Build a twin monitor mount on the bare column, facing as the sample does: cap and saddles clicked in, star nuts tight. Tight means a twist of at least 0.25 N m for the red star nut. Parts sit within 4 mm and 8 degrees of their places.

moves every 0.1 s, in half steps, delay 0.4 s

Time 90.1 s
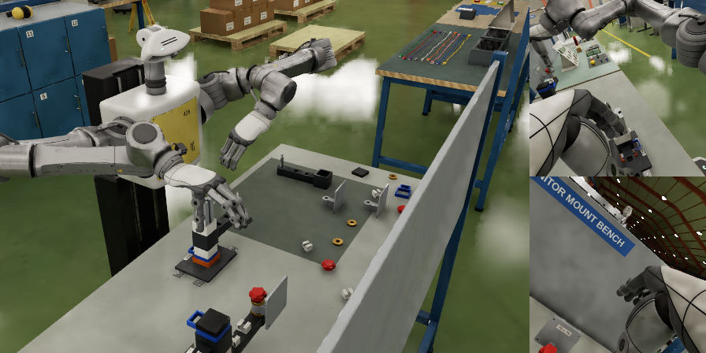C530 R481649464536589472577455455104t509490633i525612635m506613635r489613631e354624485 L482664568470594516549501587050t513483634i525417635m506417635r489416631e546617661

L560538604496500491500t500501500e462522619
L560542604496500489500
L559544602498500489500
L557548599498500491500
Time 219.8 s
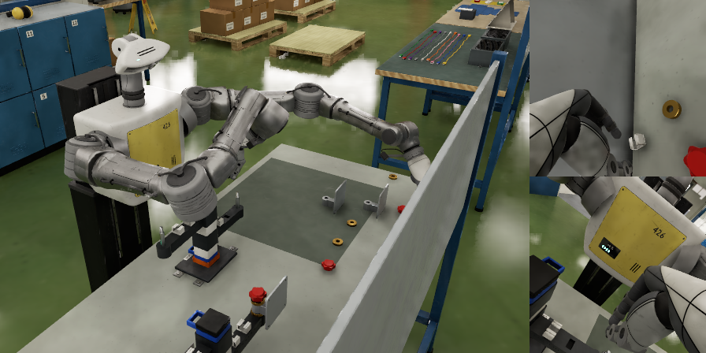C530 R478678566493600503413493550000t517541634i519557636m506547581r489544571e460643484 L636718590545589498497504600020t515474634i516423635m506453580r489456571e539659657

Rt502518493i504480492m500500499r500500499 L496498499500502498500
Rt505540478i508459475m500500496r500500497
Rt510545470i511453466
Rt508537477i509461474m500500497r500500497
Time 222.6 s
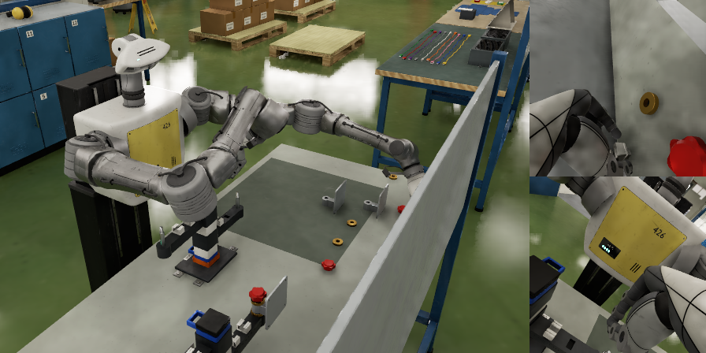C530 R478678566493600503414493550000t518546629i520553634m507548571r489545563e460643484 L636730586549587491512504599019t515474634i516423635m506453580r489456571e539667651

Rt502510493i506477490m500501497r500501498 Li500505500
Rt501505497i504487496m500501497r500501498 Lt500496500i500506499
Rt499498500i502496500m500501497r500501498 Lt500496500i500506500
Rt499493502i501503502m500501499r500501499 Lt500498500i500503500
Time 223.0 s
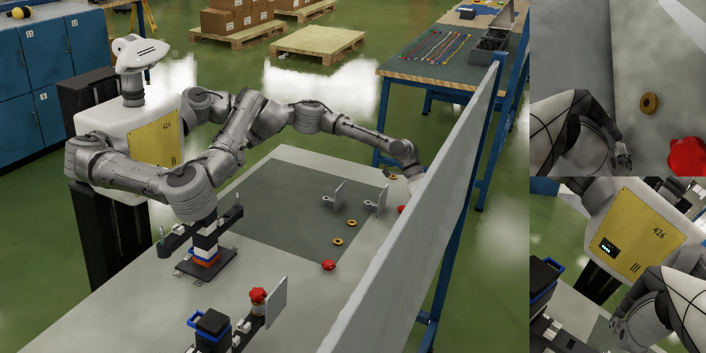C530 R478678566493600503413493550000t519550628i518557634m507548568r489546560e460643484 L636730586549587491512504599012t515469634i517428636m506453580r489456571e539667651

Rm500499503r500500502 Lt501494498i501507497m500500499
Rt500501500i499497499m500498506r500498505 Lt503486495i503515494m500500496r500500497
Rt505527488i505470483m500498507r500498505 Lt504478492i503521491
Rt510546471i511453462m500499504 Lm500500497r500500497
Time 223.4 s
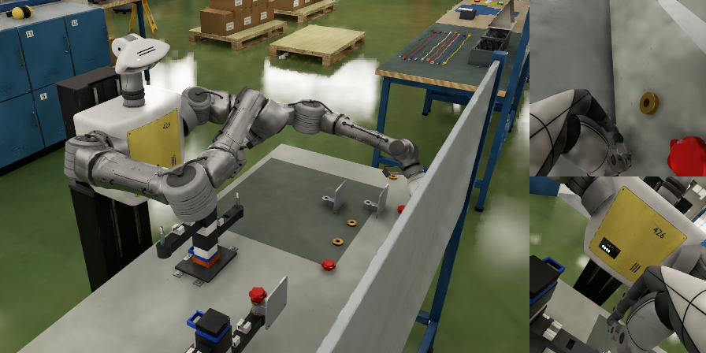C530 R478678566493600503413493550000t518544629i521555635m507550564r489547558e460643484 L636729586549587491512504599007t516466635i517433637m506453580r489456571e539667651

Rt511547465i513454456m500500499r500501499 Lt504480493m500500497r500500497
Rt509539472i512458465m500500497r500501497 Lm500500497r500500497
Rt507528480i511461473 Lt502479493m500500497r500500497
Rt504519486i509466481m500501497r500501497 Lt502479493m500500497r500499497
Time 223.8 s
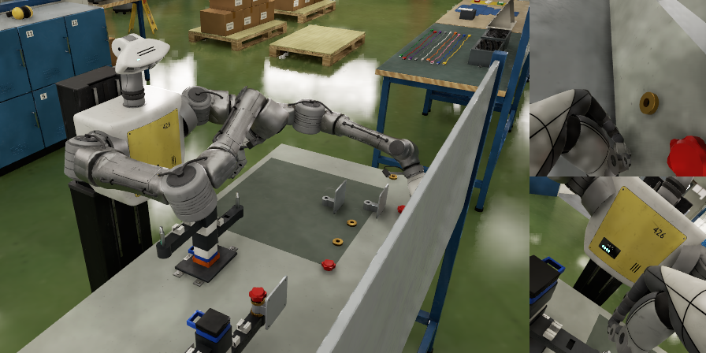C530 R478678566493600503414493550000t518545629i518553634m507548570r489545563e460643484 L636730586549587491512504599005t516465634i517435635m506452577r489456568e539667651

Rt503512491i507473488m500501497 Lt502479493m500500497r500499497
Rt501506495i504481493m500501497r500501498 Lt502479493m500500497r500499497
Rt500501499i503491498m500501497r500501498 L491496502t502479493m500500497
Rt499495502i501501501m500501497r500501498 L486494507t502479493m500500497r500499498
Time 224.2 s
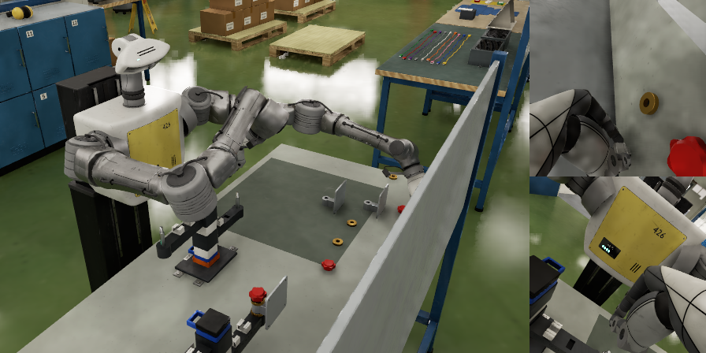C530 R478678566493600503413493550000t519551627i518557634m507548568r489547560e460643484 L636730586549587491512504599005t516465634i517435635m507452573r489456564e539667651

Rt499494503i501504502m500500501r500500501 L478494515t502479493m500499497
Rt499495502i500503501m500499505r500499504 L466496523t502479493r500499499
Rt502510497i502487495m500498508r500498506 L461496526t502479493
Rt507534483i507463477 L461496526t502479493
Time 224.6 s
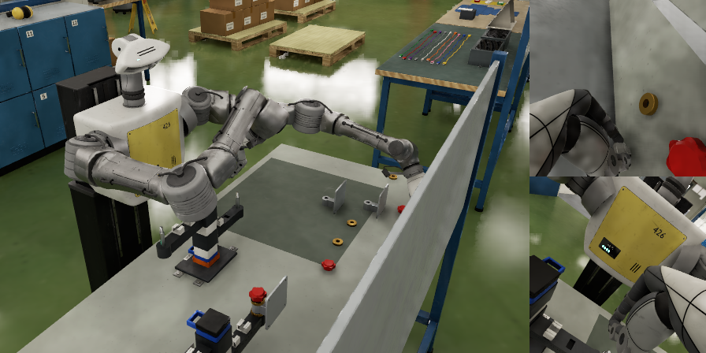C530 R478678566493600503414493550000t518544628i519555635m507550563r489547557e460643484 L636729587549587491512504599005t516465634i517435635m507452569r489455561e539667653

Rt511549465i511452456m500500502r500500502 L466498521t502479493
Rt509540473i509458466m500500497r500501497 L474498515t502479493
Rt507532479i509463474r500501497 L484498509t501479493
Rt505520486i508467481m500500497 Lt501479493
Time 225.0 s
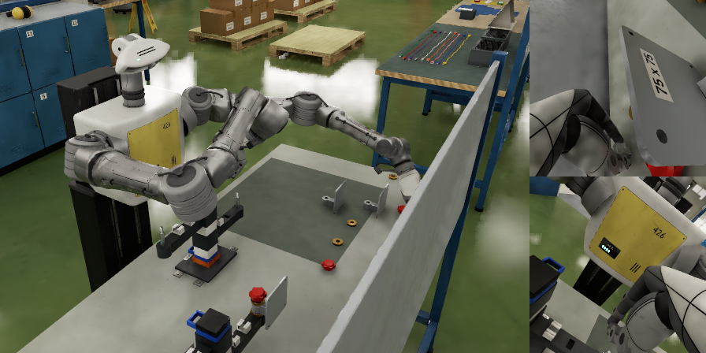C530 R478678566493600503414493550000t518545629i520553635m507548571r489545563e460643484 L628729592550586491512504599006t516465634i517435635m507451568r489454560e537664666

Rt503513491i506475488m500501497r500501498 Lt501479493
Rt502507495i505483494r500501498 Lt501479493
Rt500501499i502492499m500501497r500501498 Lt501479493
Rt499493502i498502501m500501497r500501498 Lt501482494i503517494
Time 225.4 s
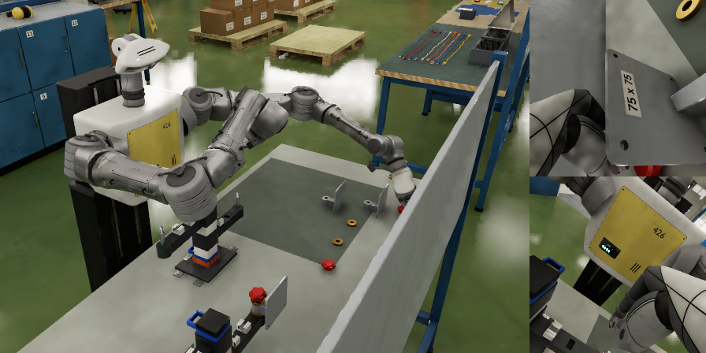C530 R478678566493600503414493550000t519550628i518556635m507548568r489546560e460643484 L625729594549586491512504599006t516465634i517435635m507451568r489454560e535663671

Rt498492503i491506502m500500501r500500501 Lt500492498i501507498
Ri497503501m500499505r500499503 Lt500501500i500499500
Rt503515494i501482492m500498507r500498505
Rt508538479i508459472m500499505r500498504 Lt500501500
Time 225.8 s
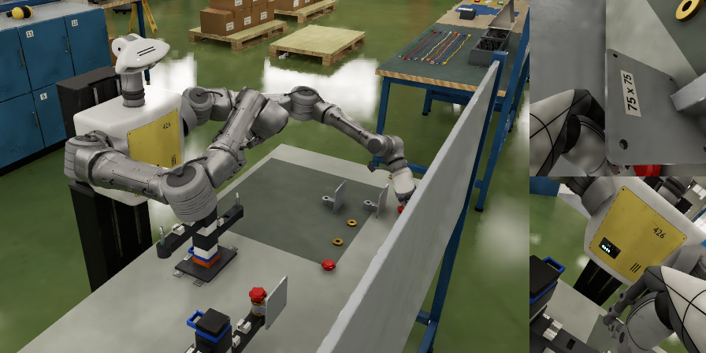C530 R478678566493600503414493550000t518545628i522555636m507549564r489547558e460643484 L625729594549587491512504599006t516465634i517435635m507451568r489454560e535664671

Rt511547467i513454458m500500501r500500501 Li500500499
Rt509541473i511461468m500500497r500501497 Lt500502500i500498500
Rt507530481i510465476m500500497r500501497 Lt499506500i499494500m500500502r500501502
Rt504519487i508469483m500500497r500501497 Lt499509499i500491500m500500504r500501506
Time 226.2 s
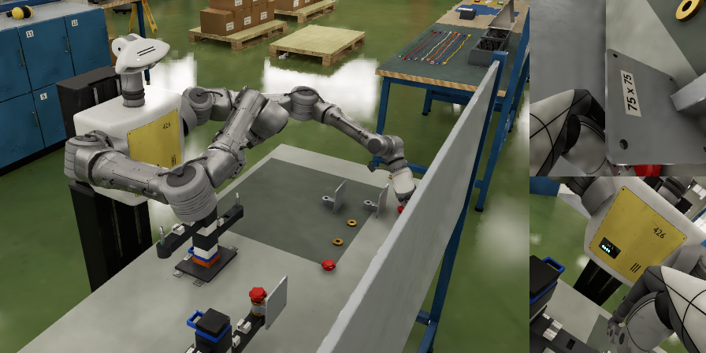C530 R478678566493600503413493550000t518542630i519552635m507548570r489546562e460643484 L625729594549587491512504599009t516467634i517433635m507451568r489454560e535664671

Rt503512492i506477490m500501497r500501498 Lt499506500i500493500m500502507r500503507
Rt501506496i504485495r500501498 Lm500504506r500502507
Rt500499499i503494499m500501497r500501498 Lm500501508r500501505
Rt499493502i500503501m500501498r500501498
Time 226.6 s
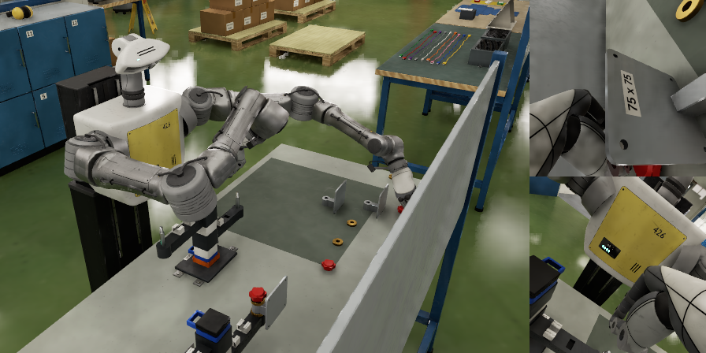C530 R478678566493600503413493550000t519550628i518556635m507548568r489546560e460643484 L625729594549587491512504599015t515471634i516429635m507451569r489454561e535664671

Rm500500502r500500502 Lm500500503r500500502
Ri498503501m500499506r500499504 Lm500500501
Rt503516494i502482492m500498507r500498506 Lm500500501
Rt508538480i508459473
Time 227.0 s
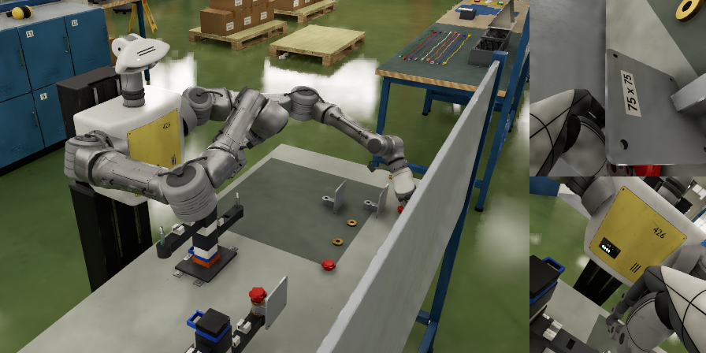C530 R478678566493600503413493550000t518545628i522554635m507549564r489547558e460643484 L625729594549587491512504599021t514476634i517423635m507454578r489457570e535664671

Rt511546468i514453459m499500500r500500501
Rt508538475i511460468m500500497r500501497
Rt507529481i510464476r500501497
Rt504519487i508469483m500501497r500501497 L498496500
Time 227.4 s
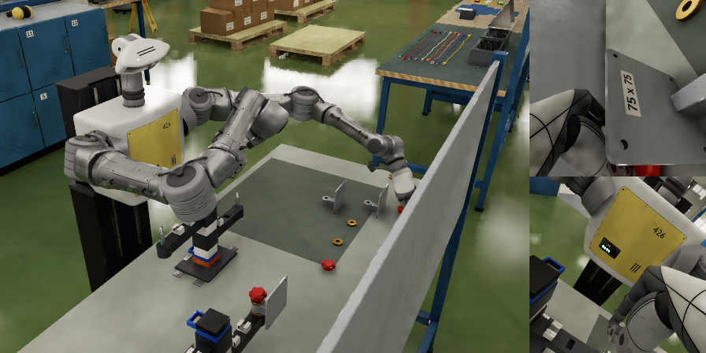C530 R478678566493600503413493550000t518545628i518553634m507547571r489545563e460643484 L625729594549587491512504599021t514476634i517423635m507453580r489457571e535664671

Rt503512492i506477490m500501497r500501498
Rt501505496i504485495m500501497r500501498
Rt500499499i503494499m500501497r500501498
Rt498492502i500503501
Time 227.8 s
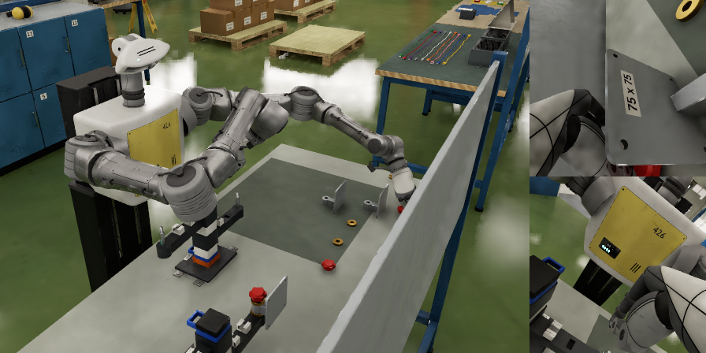C530 R478678566493600503413493550000t519550627i518557635m507548568r489546561e460643484 L625729594549587491512504599021t514476634i517423635m507453580r489457571e535664671

Rt499494502m500500502r500500501
Rm500499506r500499504 L496492499
Rt504520492i504477489m500498507r500498505 L496482499
Rt509541477i510456470 L496472499e504482493
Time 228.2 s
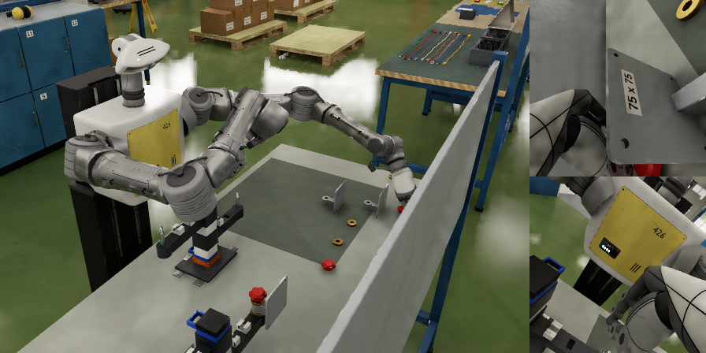C530 R478678566493600503413493550000t518545628i522555635m507549564r489547558e460643484 L626729594549587491512504599021t514476634i517423635m507453580r489457571e535664671

Rt511548465i514452456m500500501r500500501 L496462499e503480495
Rt509541471i512457464m500500497r500501497 L498466500
Rt507532477i511460471r500501497 L498482501
Rt505521484i509464479m500500497
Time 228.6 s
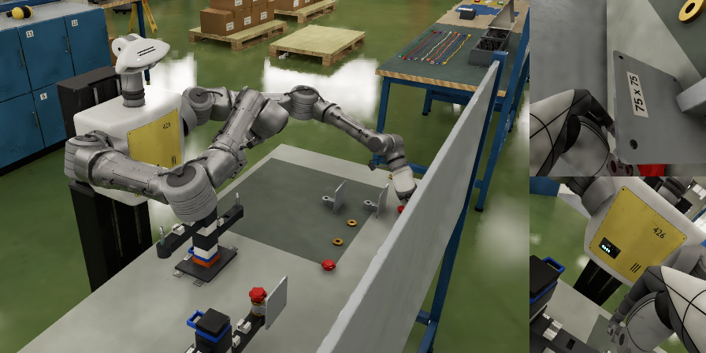C530 R478678566493600503414493550000t518546628i518553634m507547571r489545563e460643484 L625726594549587491512504599021t514476634i517423635m507453580r489457571e535661671

Rt503514489i507471486m500501497r500501498 L496498499
Rt502508494i505479492m500501497r500501498
Rt501503498i504488497m500501497r500501498
Rt500497501i502498500m500501497r500501498
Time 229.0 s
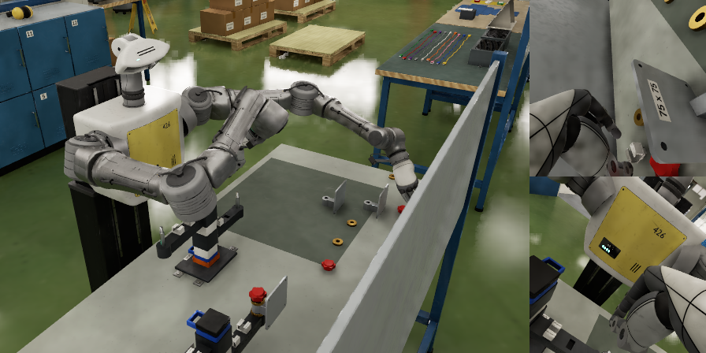C530 R478678566493600503414493550000t519551627i518557635m507548568r489546560e460643484 L626722595549587491512504599021t514476634i517423635m507453580r489457571e535659672

Rt499494502i501503501m500501500r500501499
Rm500499504r500499503
Rt500499500i499499500m500498507r500498505
Rt505525489i505473486m500498506r500498506
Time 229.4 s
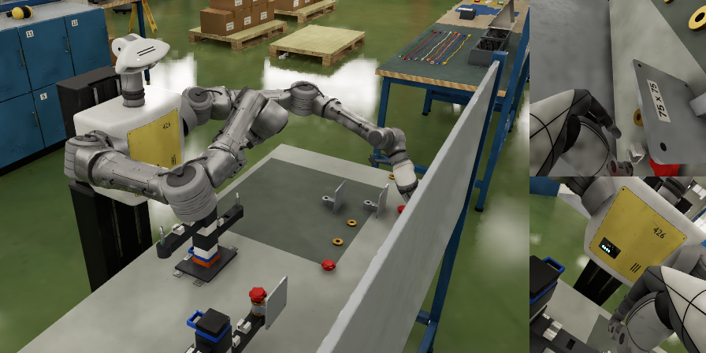C530 R478678566493600503413493550000t518545628i520555635m507549565r489547558e460643484 L625722594549587491512504599021t514476634i517423635m507453580r489457571e535659672

Rt510544474i511454465m500500503r500499503
Rt511547466i513453456m500501499r500501499
Rt509539473i512458466m500500497r500501497
R497498497500502500500t506528480i510460473m500500497 L498496500500498500500t500501500i500499500
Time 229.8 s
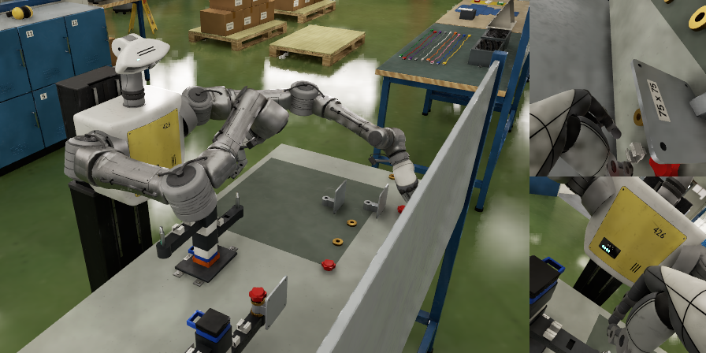C530 R478678566493600503413493550000t518542629i519555636m507548569r489546562e460643484 L625722594549587491512504599021t514476634i517423635m507453580r489457571e535659672

R498492481500512500500t505519486i509465481m500500497r500501497 L501494496499488504500
R497486460500524498500t503512491i507472488m500501497 L503492495500474508500
R497482444500538498500t501506495i504480493m500501497r500501498 L504492491501458515500
R496478436500552498500t500501499i503490498m500501497r499501498 L502490490500446518500
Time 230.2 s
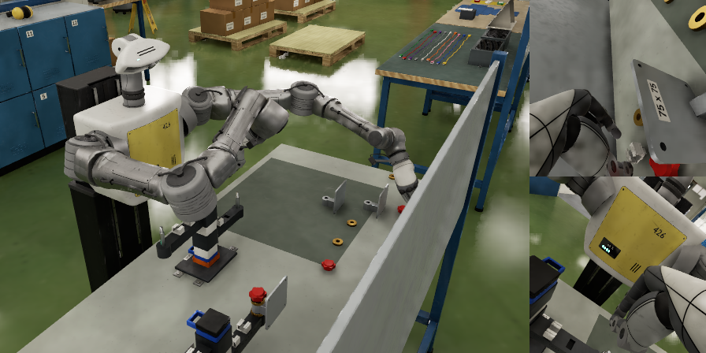C530 R478678566493600503414493550000t520553627i518558635m507548568r489546561e460643484 L626722594549587491511504599021t514476634i517423635m507453580r489457571e535659672

R497476434500560500500t499495502i501500501m500501497r499501498e416480429 L504492493498442518500
R496478437498560500500t499494502i501503501m500500501r500500501e412474436 L503492497494440517500
R498478440498560500500m500499505r500499503 L502494499492440517500
R499478440499560498500t500498500m500498507r500498505 L504494499490440516500
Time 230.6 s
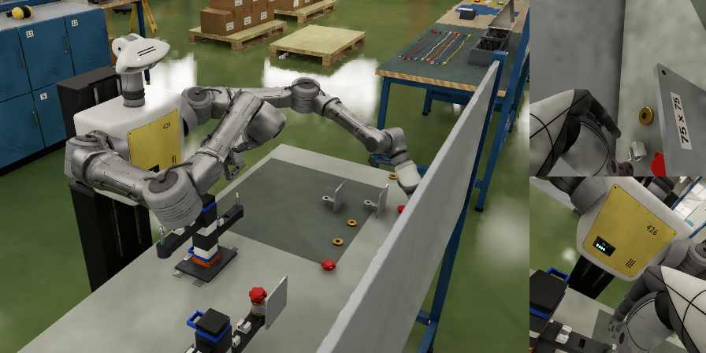C530 R478675555495600504431494572000t518545628i518555635m507549565r489547558e448641472 L627722594540592504482504598022t514476634i517422635m507453580r489457571e536654669

R498478440500560498500t504519493i504481491m500499507r500498505 L504496499488440516500
R496480439500560500500t509541478i509460471m500499504e406476464 L502496499486440515500e504506474
R498480440498560500500t511547468i513455460m500501499r500501499 L502496500485440513500
R497478442498560500500t508538475i511460469m500500497r500501497 L500494500484440509500
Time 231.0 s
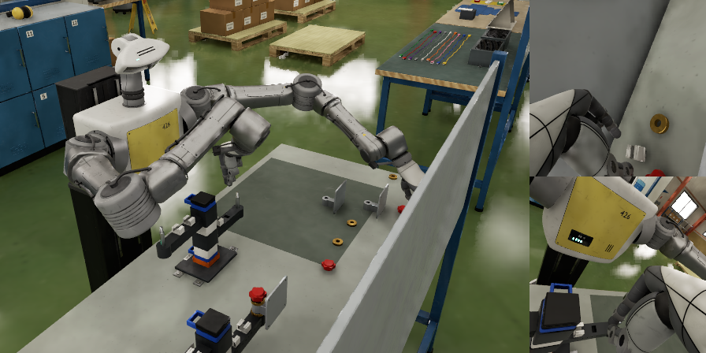C530 R478670542498600505471495595000t517540630i519556636m507548568r489546561e428636459 L628721594523596513440503580022t514476634i517422635m507453580r489457571e537652665

R497478444498560500500t506528482i509464477m500500497 L500498500484444507500
R499480444498560500500t504518488i508469484m500500497r500501497 L500500502484450507500
R499480442498560500500t503510492i506477490m500501497 L499502504487460505500
R497480442498560500500t501504496i504485495m500501497r500501498e426474501 L498504501489470502500e503506486
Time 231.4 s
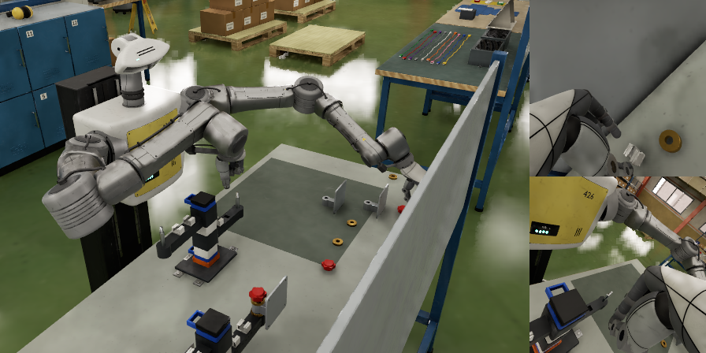C530 R478666529500600505516496599000t519551627i518557635m507548570r489546562e407630452 L628721593508599509411503545022t514476634i517422635m507453580r489457571e538653661

R497480444498560500500t500498499i502495499m500501497r500501498e431474505 L498502500496484499500
R499478444498560500500t498493502i500503501r500501498
R499478442498562500500m500500502r500500502 L498498501500500500500
R499480442498562500500m500499505r500499504
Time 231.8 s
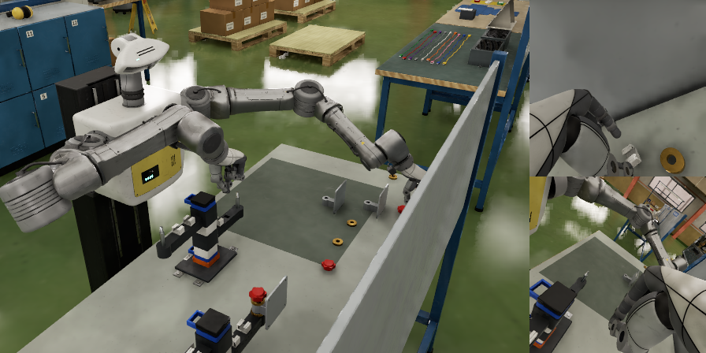C530 R479662516501600503559497581000t519547628i519555635m507549566r489547559e389625451 L628722593502600500401502515022t514476634i517422635m507453580r489457571e538655660

R499480444498560501500t504518493i504480491m499498507r500498505
R499478442498560501500t508540478i509458472
R499480442498560501500t510546469i513454461m499500500r501500500
R499480442498560500500t508537476i511460470m500500497r500501497
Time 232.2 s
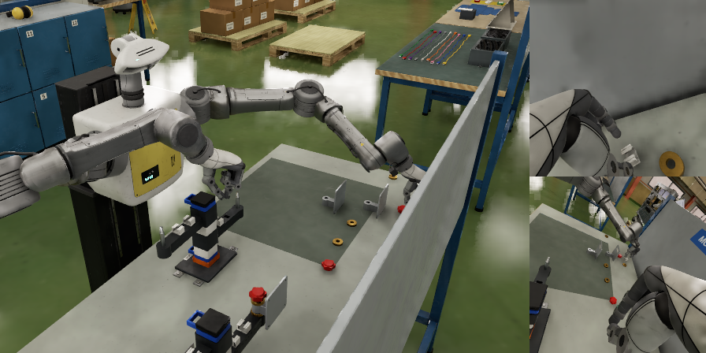C530 R479658505502600502586497551000t517540629i519557636m507549566r489547559e380622452 L628722593503600500401503513022t514476634i517422635m507453580r489457571e539654659

R499478440498560501500t506528482i509464477
R499478440500560502500t504519488i507470484m501501497r500501497e507488504
R501480443500556502500t503511492i506477490m500501497r500501498
R498480446498550501500t501505496i504486496m500501497r500501498
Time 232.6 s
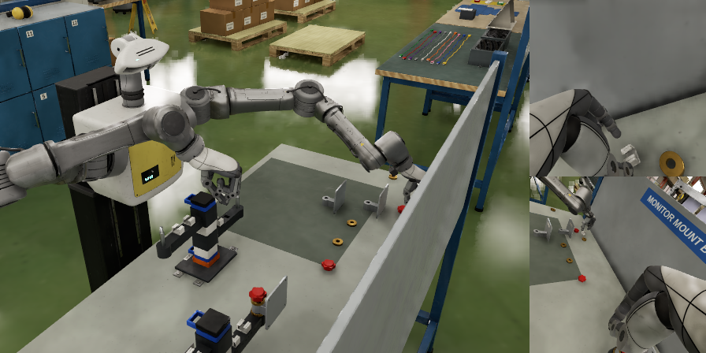C530 R479654492501600501600499507000t519550628i518556635m506548571r489546562e373620453 L628722593503600500401503513022t514476634i517422635m507453580r489457571e539654659

R499484452498538501500t500499499i502495499m500501497r500501498
R499486461498526501500t499493501i501503501r500501499
R499490477498514501500t499495502m500500502r500500502
R497496493m500499505r500499504
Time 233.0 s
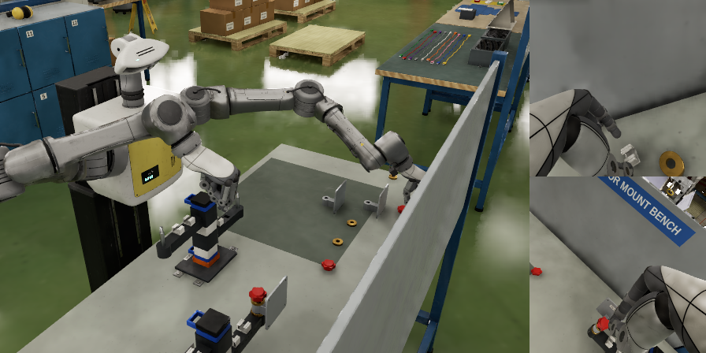C530 R479649477501600501592500460000t518546628i519555635m507549566r489547558e373617454 L628722593503600500401503513022t514476634i517422635m507453580r489457571e539654659

Rt504519494i503480491m500498507r500498505
Rt509540478i509458471r500498504
R500498502500500500500t510546468i513454461m500501500r499500500
Rt508537475i511460469m500500497r500501497
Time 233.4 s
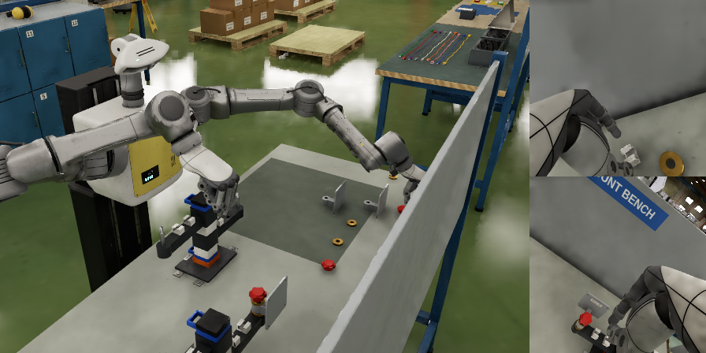C530 R479647471500600500586500449000t517540629i520557636m507549566r489547559e374617454 L628722593503600500401503513022t514476634i517422635m507453580r489457571e539654660

Rt506529481i509465477m500500497
Rt504519487i507470483m500500497r500501497 L498500501
Rt503511492i506477490m500501497r500501498
Rt501505496i504486496m500501497r500501498
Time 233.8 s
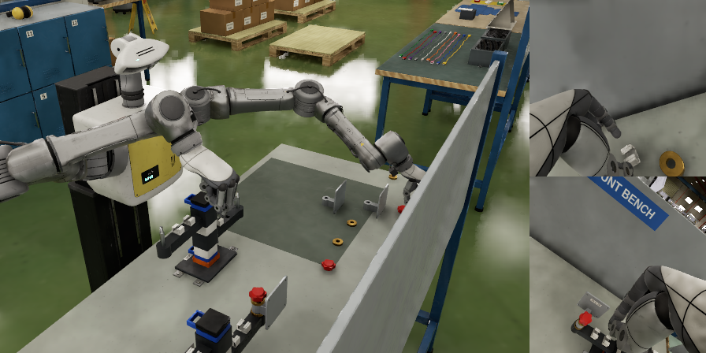C530 R480647471500600500586500449000t519550628i518556635m507548570r489546562e374617454 L628722593503600500401503513022t514476634i517422635m507453580r489457571e539654660

Rt500499500i502495500m500501497r500501498
Rt499493502i501503501m500501498r500501499
Ri497503501m500500502r500500502
Rm500499505r500499504
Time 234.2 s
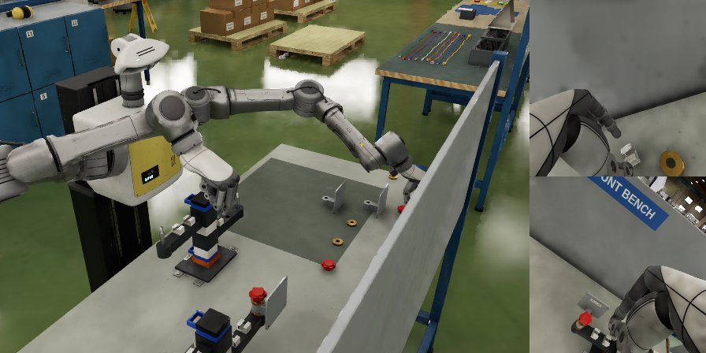C530 R480647471500600500586500449000t518546628i519555635m507549566r489547558e375617454 L628722593503600500401503513022t514476634i517422635m507453580r489457571e539655660

Rt503515495i502486494m500498507r500498505 L498506501
Rt508537481i508462475r500498504 L500520500
Rt511548467i510453457m500500501r500500501 L500526500
Rt509539474i507460467m500500497r500501497 L500522502
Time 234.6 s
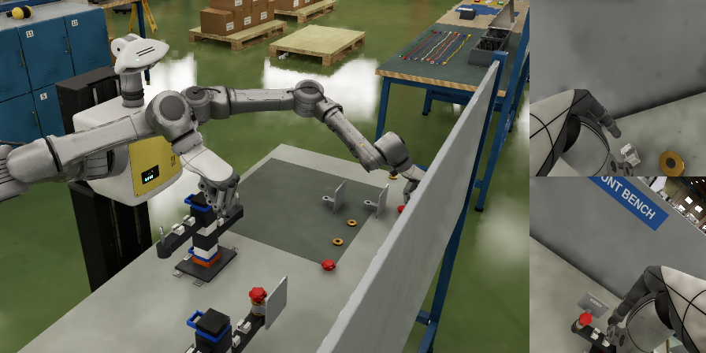C530 R480647471500600500586500449000t517540630i519557636m507549567r489547560e375617454 L628722593503600500401503513022t514476634i517422635m507453580r489457571e539655660

Rt507530480i509464475r500501497 L498516501
Rt505519487i508468482m500500497r500501497 L498510501
Rt503512491i506475489m500501497r500501498 L498504501
Rt501506496i504484495m500501497r500501498
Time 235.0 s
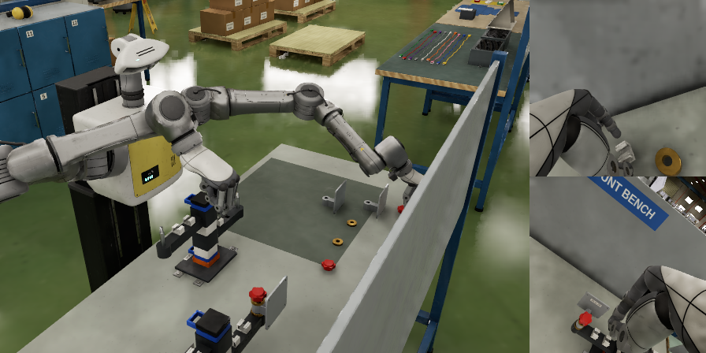C530 R480647471500600500586500449000t519550628i519556635m507548571r489546563e375617454 L628726593502600500401502513022t514476634i517422635m507453580r489457571e539657659

Rt500500499i503493499m500501497r500501498
Rt499493502i499503501r500501498
Rm500500502r500500501
Rm500499505r500499504 Lt500498500
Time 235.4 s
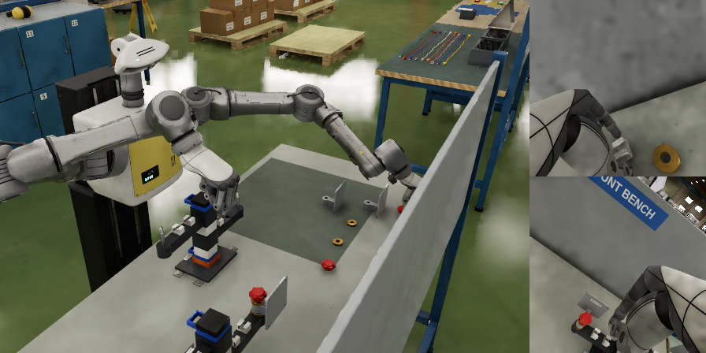C530 R480647471500600500586500449000t519547627i518555635m507549566r489547559e375617454 L629729594503600500401503513022t514476634i517422635m507453580r489457571e539659659

Rt501506498i500496499m500499507r500498505 Lt501495500i500504500
Rt506529486i506473484m500499505r500498505 Lt501495500
Rt510545468i511458462m500500502r500499502 Lt501495500i500504500
Rt509541471i511460465m500500497r500501497 Lt501496500i500504500
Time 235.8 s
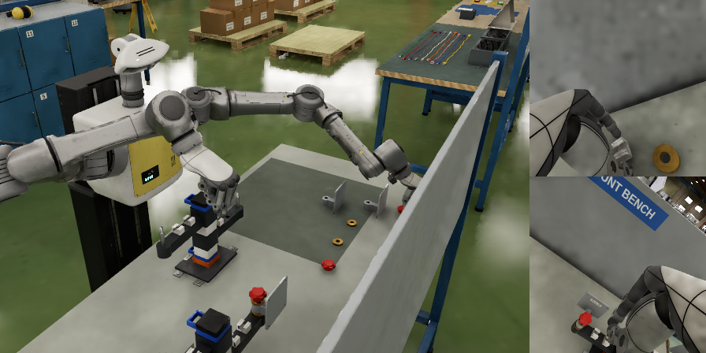C530 R480647471500600500586500449000t517540629i520554635m507549566r489547558e375617454 L629729593503600500401503513022t514476634i517422635m507453580r489457571e539659659

Rt507532479i510465475r500501497 Lt500496500i499504500
Rt505522486i508469482r500501497 Lt500496500i499504500
Rt503515492i506475489m500501497r500501497 Lt501496500i500505500
Rt502509496i504482494 Lt500492498i501509498m500500499r500500499
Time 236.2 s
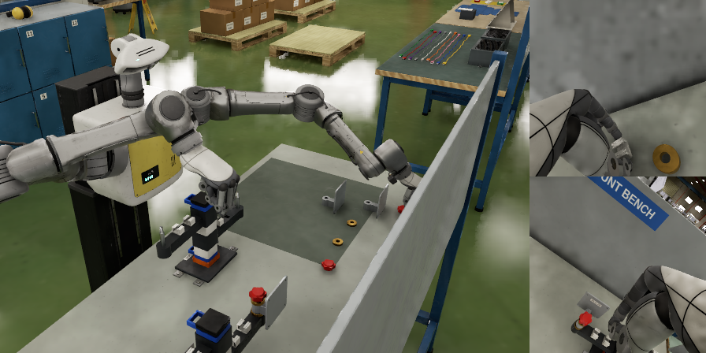C530 R480647471500600500586500449000t519548627i518554634m507548571r489545564e375617454 L629729593503600500401503513014t515470634i517426635m507453580r489457571e539659659

Rt501503498i503492498m500501497r500501498 Lt501482494i503519494m500500497r500500497
Rt499497501i501501501m500501497r500501498 Lt503473489i505527489m500500496
Rt499495501i501504501m500501500r500500501 Lt502473489r500500497
Rm500499504r500499503 Lt503472489i504528489m500500497r500500497
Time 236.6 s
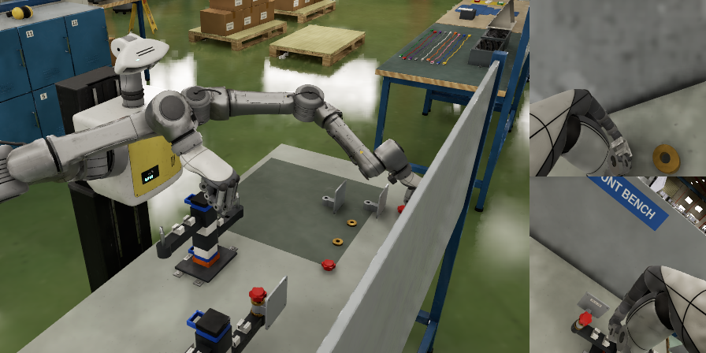C530 R480647471500600500586500449000t518546627i518554634m507549567r489547559e375617454 L629729593503600500401503513010t515468635i516429636m507453580r489457571e539659659

Rt501505498i501494498m500498507r500498505 Lt502473490m500500497r500500497
Rt506528486i506472483m500498506r500498505 Lt503473490m500500497r500500497
Rt510545469i511458462m500499502r500499503 Lt503472490i504527489m500500497r500499497
Rt509539474i510462468m500500497r500501498 L498496501t503472489m500500497r500499497
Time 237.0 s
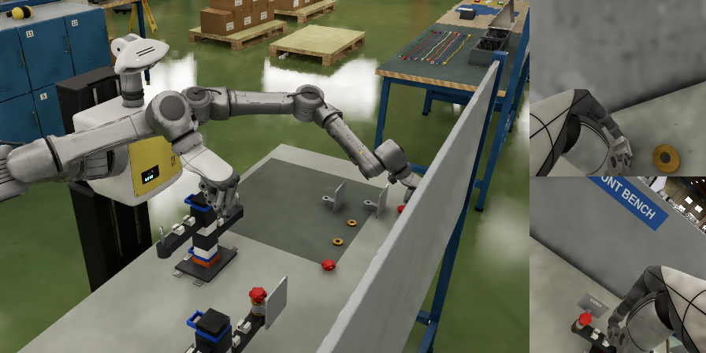C530 R480647471500600500586500449000t517541629i519555636m507550565r489547558e375617454 L629729593503600500401503513008t516466634i519431635m507453576r489457567e539659659

Rt506530481i509468477r500501497 L498474501t503472489m500500497
Rt504520488i507472484m500500497 L498448500t503472489m500500497r500499498
Rt503513493i506478491m500501497r500501497 L498440501t503472490m500499498
Rt501506497i504486496 L498446501t503472490m500499498r500499499
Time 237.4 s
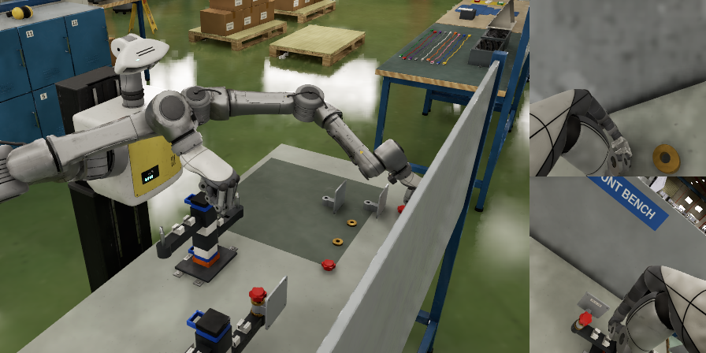C530 R480647471500600500586500449000t519549626i518555634m507547570r489545563e375617454 L628729593503600500401503513008t516466634i517431635m507453572r489456563e539659659

Rt500499500i503494499m500501497r500501498 L498466501t503472490m500499499r500498499
Rt499493502i500503501m500501498r500501498 L498488501t503472489m500499499
Rt499494502m500500502r500500502 Lt503472489
Rm500499505r500499504 Lt503472489
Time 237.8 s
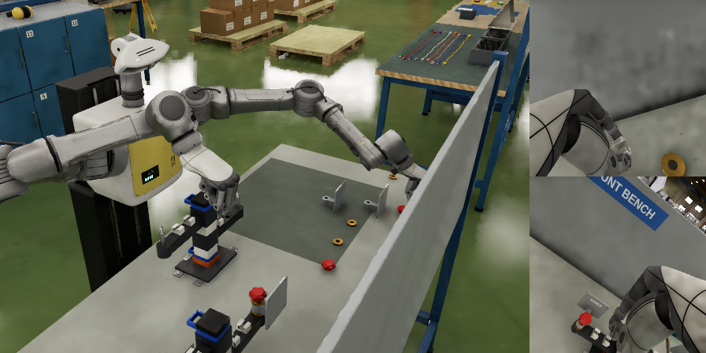C530 R479647471500600500586500449000t519547627i518555635m507548567r489546559e375617454 L629719594503600500401503513008t516466634i517431635m507453569r489455561e538655660

Rt503518494i503480491m500499507r500498506 Lt503472489
Rt509540478i509458471 Lt503472489
Rt511549464i514452455m500500501r500500501 Lt503473489 B496506500
Rt510541470i513456463m500500497r500501497 Lt503473489 B489515500
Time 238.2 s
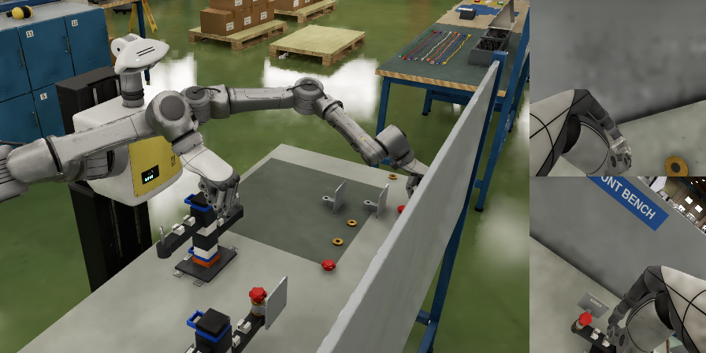C530 R480647471500600500586500449000t517541629i519557636m507549566r489547559e375617454 L628717594503600500401503513009t516466634i517431635m507451568r489453560e538653660

Rt507532477i511460471r500501497 Lt502473490 B481525500
R497492514t505521485i509463479m500500497r500501497 L497496512t502473490 B474535501
Rt503514490i507471486m500501497r500501497 Lt502473490 B469543501
Rt502508494i506478492 L499498504498500501500t502473490 B466547501
